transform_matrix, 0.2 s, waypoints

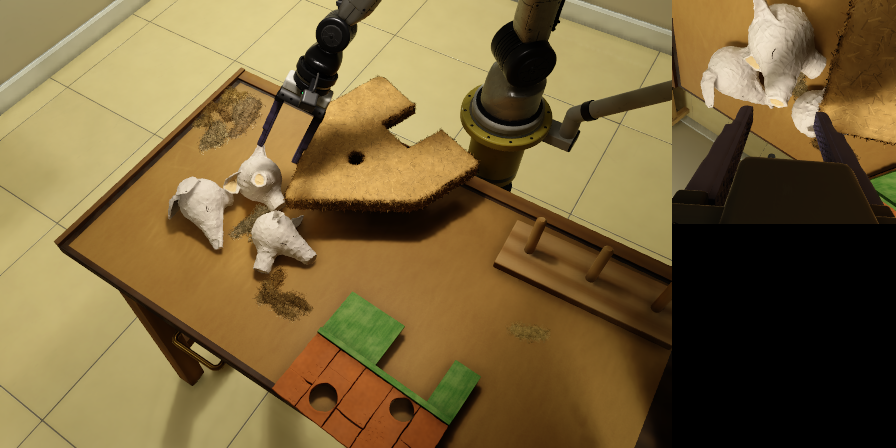R 344 -289 169, 44 -25 -86, -26 89 -39, 56. Camera 872 216 983, -45 -33 -83, -56 83 -3
matrix: -0.861 -0.256 0.439 0.344 -0.391 0.886 -0.249 -0.289 -0.326 -0.386 -0.863 0.169; gripper: 0.056

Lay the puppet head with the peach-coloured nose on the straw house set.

matrix: -0.864 -0.250 0.437 0.354 -0.385 0.888 -0.251 -0.297 -0.325 -0.385 -0.864 0.153
